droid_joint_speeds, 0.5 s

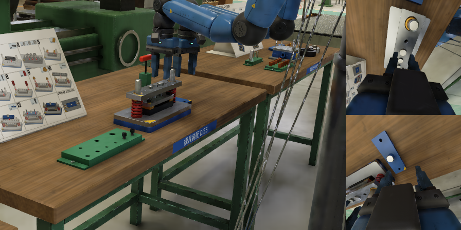R joints 2 -2 104 0 -102 36, 422 -228 117, -1 0 -100, -61 -79 1, 65. L joints -32 18 83 0 -101 -74, 475 -35 146, 0 0 -100, -96 28 0, 31. Torso joints 830. Base. Camera 203 1577 529, 13 -94 -30, -99 -16 7

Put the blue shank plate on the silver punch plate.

[-0.06, 0.22, -0.55, 0.00, 0.34, -0.47, 0.21, 0.35, -0.25, 0.43, -0.01, -0.19, 0.23, 0.67, 0.000, 0.000, 0.000, 0.000]
